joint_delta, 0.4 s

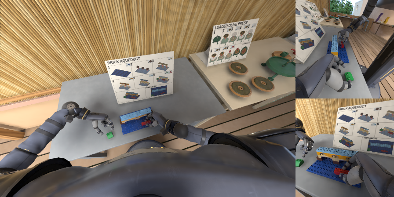R joints -7 46 -54 125 -12 -28 85, 298 -30 769, 0 66 -75, 98 15 14, 3, tips 16 34 124, 16 59 126, 7 45 63, -10 43 55, -22 42 50. L joints 4 52 -27 102 103 -83 -39, 275 212 788, -66 -22 -72, -31 95 0, 30, tips 15 -16 124, 15 -78 126, 6 -44 74, -10 -40 66, -22 -39 59. Torso joints 692. Base. Head -8 60. Camera 116 -9 1386, 50 -7 -87, -14 -99 0

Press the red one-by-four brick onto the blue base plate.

R499496500489498506499497t501517494i503482493m500500500r500499500l500500500 L482500500505494516495501t500500500i500500500m499500500r500500500l500500500 B500500500 E500500
